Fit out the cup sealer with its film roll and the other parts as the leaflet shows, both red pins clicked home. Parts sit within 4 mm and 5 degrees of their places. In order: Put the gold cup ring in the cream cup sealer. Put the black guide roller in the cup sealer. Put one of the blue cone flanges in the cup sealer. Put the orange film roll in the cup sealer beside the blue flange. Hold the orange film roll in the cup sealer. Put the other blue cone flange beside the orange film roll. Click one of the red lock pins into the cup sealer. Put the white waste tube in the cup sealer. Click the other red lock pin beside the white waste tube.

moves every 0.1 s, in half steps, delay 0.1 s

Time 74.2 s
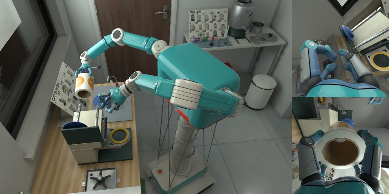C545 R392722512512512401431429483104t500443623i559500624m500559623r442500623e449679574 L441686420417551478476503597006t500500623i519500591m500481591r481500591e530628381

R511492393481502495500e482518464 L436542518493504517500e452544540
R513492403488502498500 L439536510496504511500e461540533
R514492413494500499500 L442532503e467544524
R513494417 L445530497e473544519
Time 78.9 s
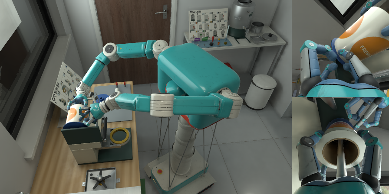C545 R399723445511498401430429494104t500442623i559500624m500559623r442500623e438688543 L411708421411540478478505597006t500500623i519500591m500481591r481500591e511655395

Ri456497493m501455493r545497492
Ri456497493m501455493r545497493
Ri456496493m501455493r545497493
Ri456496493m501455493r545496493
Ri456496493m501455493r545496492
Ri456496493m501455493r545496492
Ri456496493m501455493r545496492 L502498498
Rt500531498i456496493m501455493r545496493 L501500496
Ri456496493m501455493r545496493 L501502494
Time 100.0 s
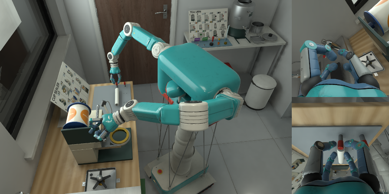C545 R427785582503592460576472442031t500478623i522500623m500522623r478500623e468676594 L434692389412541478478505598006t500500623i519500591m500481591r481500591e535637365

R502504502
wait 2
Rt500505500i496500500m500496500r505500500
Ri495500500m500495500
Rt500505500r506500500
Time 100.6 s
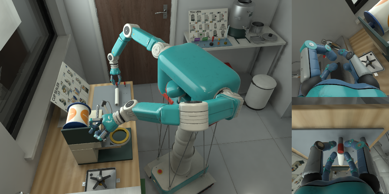C545 R427786582503592460576472442030t500479623i522500623m500522623r478500623e467679594 L434692389412541478478505598006t500500623i519500591m500481591r481500591e535637365

Rt500505500i495500500m500495500r506500500
Rt500505500i495500500m500495500r506500500
Rt500505500i495500500m500495500r506500500
Rt500505500i495500500m500495500r506500500
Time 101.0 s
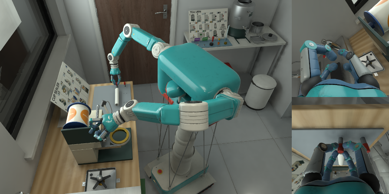C545 R427786582503592460576472442017t500485623i516500623m500516623r485500624e467679594 L435692389412541478478505598006t500500623i519500591m500481591r481500591e535637365

Rt500501499i498500499m500499499r502500499
Rt500509495i487500493m500487493r514500492
Rt500516489i476500484m500476484r525500483
R502494500t500522485i470500477m500470477r531500476
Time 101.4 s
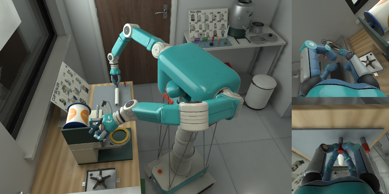C545 R427786582503592460576472442013t500488623i514500623m500514623r488500624e467679594 L435692389412541478478505598006t500500623i519500591m500481591r481500591e535637365

R502474500i471500479m500471479r530500477
R500450500t500520487r529500478
R500426500
R501408496
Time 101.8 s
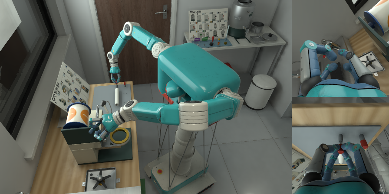C545 R427781583503592460576472442010t500489622i512500622m500512622r489500623e469674595 L434692389412541478478505598006t500500623i519500591m500481591r481500591e535637365

R495394481
R489390459502500500500
R481402430
R475418407502500500500
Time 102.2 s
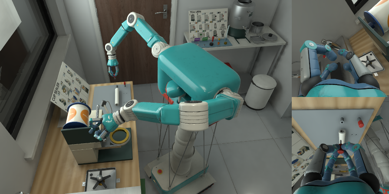C545 R426760578503592461576473441010t500489622i512500622m500512622r489500623e476660597 L435692389411541478478505597006t500500623i519500591m500481591r481500591e535637365

R471432395504500499500
R471438393504500499500
R470440391502500500500
R470438389502500500500
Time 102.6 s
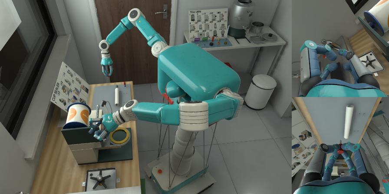C545 R419744556503593463577474441010t500489622i512500622m500512622r489500623e477657596 L434692389412541478478505597006t500500623i519500591m500481591r481500591e535637365

R470438389504500501500
R470440391
R470440389502500500500
R470440391504500499500
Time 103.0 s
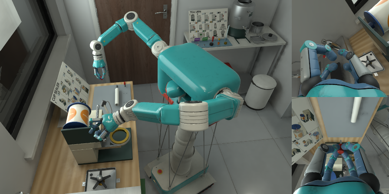C545 R412731533503594466577476441010t500489622i512500622m500512622r489500623e468661591 L435692389412541478478505598006t500500623i519500591m500481591r481500591e535637365

R470438391504500501500e437514437
R470438389
R472438391502500502500
R472440391504500501500
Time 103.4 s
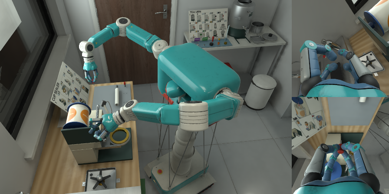C545 R405718509503595468577478440010t500489622i512500622m500512622r489500623e454665578 L434692389412541478478505597006t500500623i519500591m500481591r481500591e535637365

R474446393504500501500
R478452392
R485468397
R491484406502500502500 L502498502
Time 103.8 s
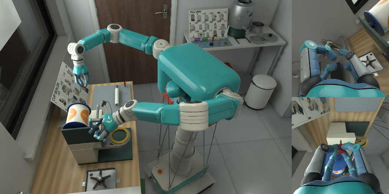C545 R399707485503596470577479440010t500489622i512500622m500512622r489500623e442665557 L434692389412541478478505597006t500500623i519500591m500481591r481500591e535637365

R496498412
R501506419
R503510433
R502506449
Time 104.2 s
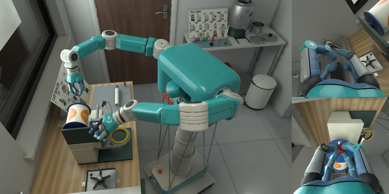C545 R397706466503596472577480440010t500489622i512500622m500512622r489500623e438665539 L434692389412541478478505598006t500500623i519500591m500481591r481500591e535637365

R502502473
hold
hold
hold
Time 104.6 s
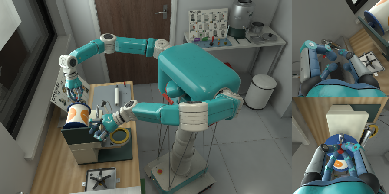C545 R397708458502596472577480439010t500489622i512500622m500512622r489500623e437666532 L434692389412541478478505598006t500500623i519500591m500481591r481500591e535637365

hold
hold
hold
hold
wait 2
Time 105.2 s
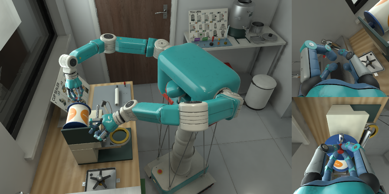C545 R397708459502596472577480439010t500489622i512500622m500512622r489500623e437666533 L434692389412541478478505598006t500500623i519500591m500481591r481500591e535637365

R502496502
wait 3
R506502499500500502500
R509506494501500504500m501472481r529500478
R507506495501500504500
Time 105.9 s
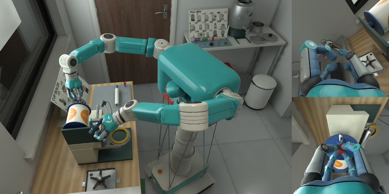C545 R397708458502596472577481439010t500489622i512500622m500512622r489500623e437666533 L434692389412541478478505598006t500500623i519500591m500481591r481500591e535637365

R505506495
R503506495
R503506495
R502506498
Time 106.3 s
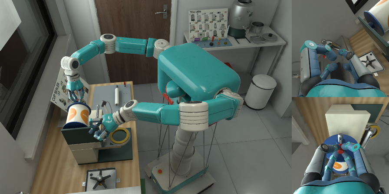C545 R398710457500596472578482439010t500489622i512500622m500512622r489500623e437667533 L434692389412541478478505598006t500500623i519500591m500481591r481500591e535637365

R502506502
hold
hold
hold
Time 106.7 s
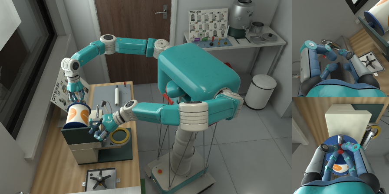C545 R398712457500596472578482439010t500489622i512500622m500512622r489500623e437668533 L434692389412541478478505598006t500500623i519500591m500481591r481500591e535637365

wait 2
R502506502502500500500
R502514502
R502520502502500498500
R500524502504500497500
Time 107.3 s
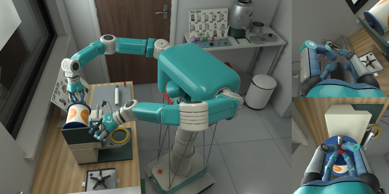C545 R398713457500596472578483439010t500489622i512500622m500512622r489500623e437668532 L435692389411541478478505598006t500500623i519500591m500481591r481500591e535637365

R502524502504500497500
R502526502504500497500
R502526502
R502514502
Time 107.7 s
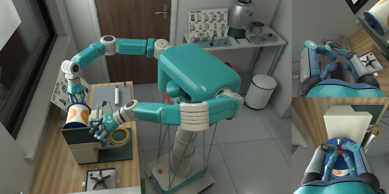C545 R398716457501596473577482439010t500489622i512500622m500512622r489500622e437670531 L435692389411541478478505598006t500500623i519500591m500481591r481500591e535637365

R502502502
R502492502
R502492502
hold
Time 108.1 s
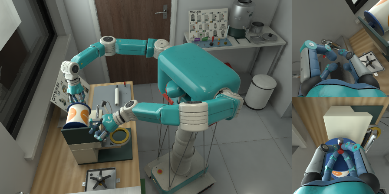C545 R398716457502597474577482439010t500489622i512500622m500512622r489500622e437669531 L434692389412541478478505598006t500500623i519500591m500481591r481500591e535637365

R504492501m501472480
hold
hold
R502496502
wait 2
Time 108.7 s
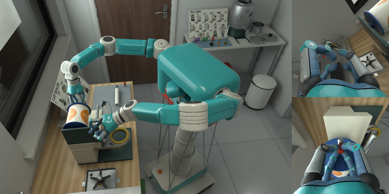C545 R398716457502597474577482439010t500489622i512500622m500512622r489500622e437669531 L434692389412541478478505598006t500500623i519500591m500481591r481500591e535637365

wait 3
Rm501472480
Rm501472480
Rt500514492i479500487m501479488r522500486
Rt500504498i493500497m500493497r507500497
Rt500499500i501500500m500501500r499500500
Rt500498500i502500500m500502500r498500500
Rt500497499i503500499m500503499r497500499
hold
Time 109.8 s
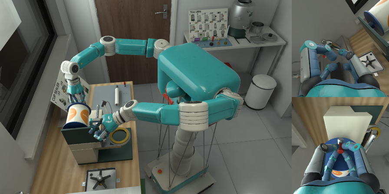C545 R398716457502597474577482439015t500486623i515500623m500515623r487500623e437669531 L434692389412541478478505598006t500500623i519500591m500481591r481500591e535637365

Rm500502500
Rt500499500m500501500r498500500
Rt500498501i501500501m500501501r497500501
hold
Rm500501501
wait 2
R502470514t500494500i505500500m500505500r495500500
R501448532500498500500t500486500i514500500m500513500r486500500
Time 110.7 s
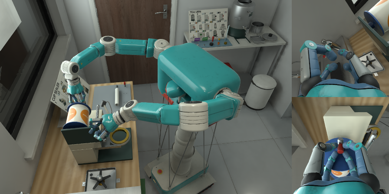C545 R398716457502597474577482439021t500483623i517500623m500518623r483500623e437669531 L434692389412541478478505598006t500500623i519500591m500481591r481500591e535637365

R507454568500488502500t500481500i519500500m500519500r481500500
R516482601503478504500t500486500
R523506618505468503500
R528522621505460503500m500504500
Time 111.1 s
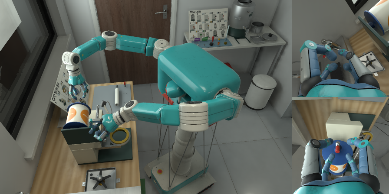C545 R399708470502597475582484445054t500466623i533500623m500533623r467500623e439666543 L435692389412541478478505598006t500500623i519500591m500481591r481500591e535637365

R534542612505454505500
R539558603505450507500
R542568597507446507500
R543576590507446507500
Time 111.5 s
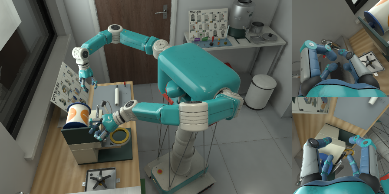C545 R407718494505598480596490475060t500463623i537500623m500537623r463500623e445667565 L434692389412541478478505598006t500500623i519500591m500481591r481500591e535637365

R542580586505444507500
R545582588506444509500
R545582588508444509500
R545582588507444507500
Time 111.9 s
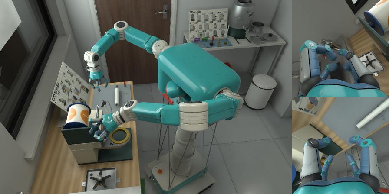C545 R416735514505599488599497516060t500463623i537500623m500537623r463500623e454669579 L434692389412541478478505598006t500500623i519500591m500481591r481500591e535637365

R544580586505444507500
R544580586506444509500
R542582584506446509500
R539582579505452507500
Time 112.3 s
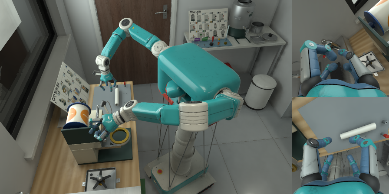C545 R426754532502600495584501555060t500463623i537500623m500537623r463500623e462669588 L434692389412541478478505598006t500500623i519500591m500481591r481500591e535637365

R529584566505462505500
R518582548503476504500
R508572527500488502500e489530494
R502552514
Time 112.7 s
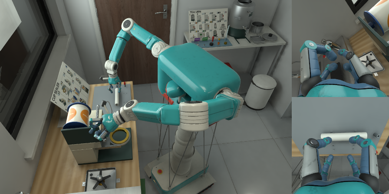C545 R432773546499600499565502576060t500463623i537500623m500537623r463500623e465672591 L435692389412541478478505598006t500500623i519500591m500481591r481500591e535637365

R499526506
R503506504
hold
hold
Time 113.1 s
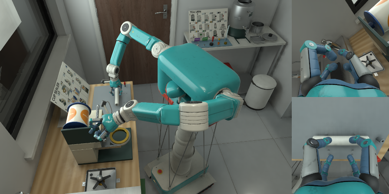C545 R432780548499600498564502577060t500463623i537500623m500537623r463500623e464675590 L434692389412541478478505598006t500500623i519500591m500481591r481500591e535637365

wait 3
R500498500
hold
hold
R500498500
hold
hold
R500514500502500500500
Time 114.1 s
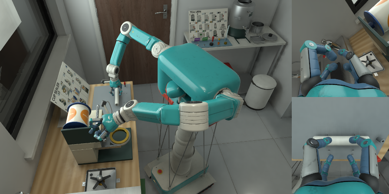C545 R432780548499600498564502577060t500463623i537500623m500537623r463500623e463675590 L435692389412541478478505598006t500500623i519500591m500481591r481500591e535637365

R498530500
R498536502
R498532502
R500530502
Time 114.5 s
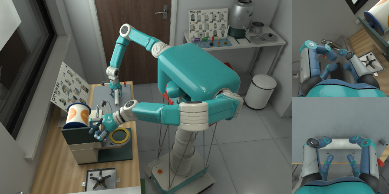C545 R431786548499600499564501577060t500463623i537500623m500537623r463500623e462679589 L434692389412541478478505598006t500500623i519500591m500481591r481500591e535637365

R502526500
R502514500
hold
hold
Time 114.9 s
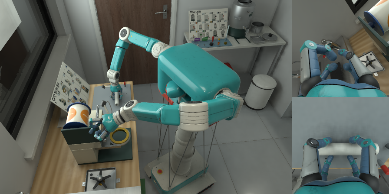C545 R431791548499600499564501577060t500463623i537500623m500537623r463500623e460684588 L434692389412541478478505598006t500500623i519500591m500481591r481500591e535637365

Rt500504500i496500500m500496500r504500500
Rt500505500i495500500m500495500r505500500
Rm500495500r505500500
Rt500505500i495500500m500495500r505500500
Rt500505500i495500500m500495500r505500500
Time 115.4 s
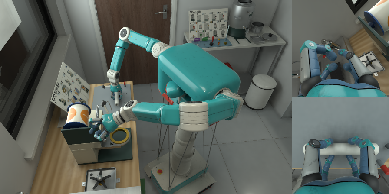C545 R431791548499600499564501577049t500469623i532500623m500531623r468500623e461684588 L435692389412541478478505598006t500500623i519500591m500481591r481500591e535637365

Ri495500500m500495500r505500500
Rt500499500i495500500m500499500r501500500
Rt500504499i494500498m500493498r506500498
Rt500511496i485500495m500484494r516500494
Rt500518493i477500490m500476489r524500489
R502492500t500517493i476500489m500476489r524500489
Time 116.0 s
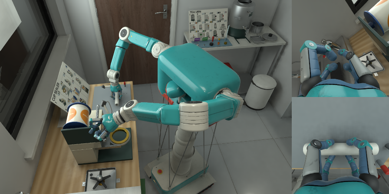C545 R431791548499600499564501577043t500472623i528500623m500528623r472500623e461683588 L435692389412541478478505598006t500500623i519500591m500481591r481500591e535637365

R502458498r523500490
R499418496i478500490
R498392486
R494382475500500502500
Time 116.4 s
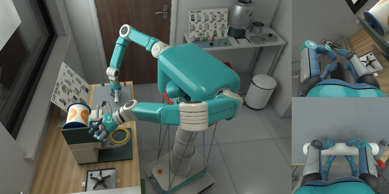C545 R431783548499600499564501577040t500473622i527500622m500527622r473500622e462678589 L434692389412541478478505598006t500500623i519500591m500481591r481500591e535637365

R487384458
R483390444500500502500
R477400431501500504500
R471408424499500504500
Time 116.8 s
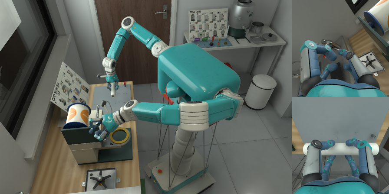C545 R429759539497600500564502577040t500473622i527500622m500527622r473500622e465667591 L435692389411541478478505597006t500500623i519500591m500481591r481500591e535637365

R470412418499500504500e466494467
R470416416499500506500
R472422413499500506500
R478430414499500504500
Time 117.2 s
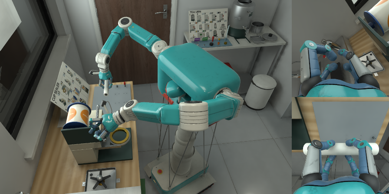C545 R422739522493600499563505577040t500473622i527500622m500527622r473500622e458666584 L434692389411541478478505598006t500500623i519500591m500481591r481500591e535637365

R484440413
R492456414501500504500
R501474417
R506488422
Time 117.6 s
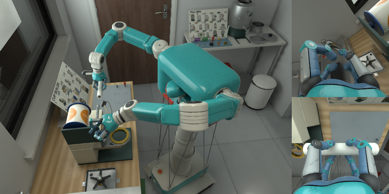C545 R418727503491600499563507577040t500473622i527500622m500527622r473500622e449668571 L434692389412541478478505597006t500500623i519500591m500481591r481500591e535637365

R508494436
R508496452498500500500
R506496475
hold
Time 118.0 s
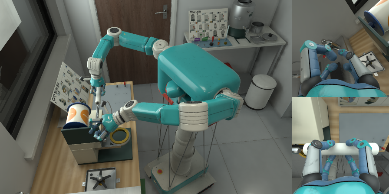C545 R418726489490600499563507577040t500473622i527500622m500527622r473500622e442671560 L434692389412541478478505598006t500500623i519500591m500481591r481500591e535637365

hold
hold
hold
hold
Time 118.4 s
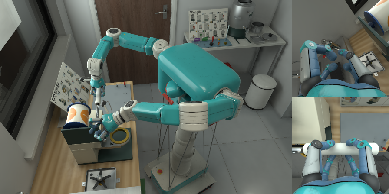C545 R419726488490600498563507577040t500473622i527500622m500527622r473500622e442671559 L434692389412541478478505598006t500500623i519500591m500481591r481500591e535637365

hold
hold
hold
R502498502
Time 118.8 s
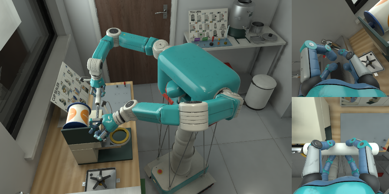C545 R419726488490600498563507577040t500473622i527500622m500527622r473500622e442671559 L434692389412541478478505598006t500500623i519500591m500481591r481500591e535637365

hold
hold
hold
R505494493i478499490m500478490r522499491
R508492487
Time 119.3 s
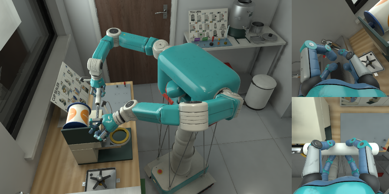C545 R419726488490600498563507577040t500473622i527500622m500527622r473500622e442671559 L434692389412541478478505598006t500500623i519500591m500481591r481500591e535637365

R507494483
R506496485
R504496487
R502496489
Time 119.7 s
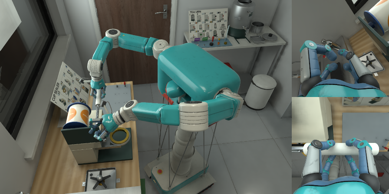C545 R420726484490600498563507577040t500474622i527500622m500527622r473500622e441671556 L434692389412541478478505598006t500500623i519500591m500481591r481500591e535637365

R503496493
hold
hold
hold
hold
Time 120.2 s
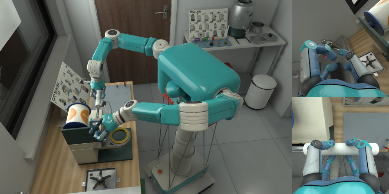C545 R420726483490600498563507577040t500474622i527500622m500527622r473500622e441671555 L434692389412541478478505598006t500500623i519500591m500481591r481500591e535637365

R506498475497500509500
R510498450497500521500
R515498443496500535500
R516498449495500545500
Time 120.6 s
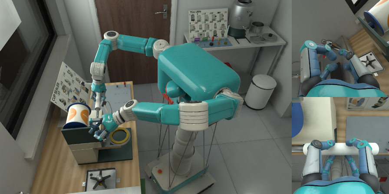C545 R421726476480598497562515577040t500474622i527500622m500527622r473500622e439672551 L434692389412541478478505598006t500500623i519500591m500481591r481500591e535637365

R515500453494500548500
R515500453493500546500
R515498445494500535500e494508436
R514498435498500523500e496502426
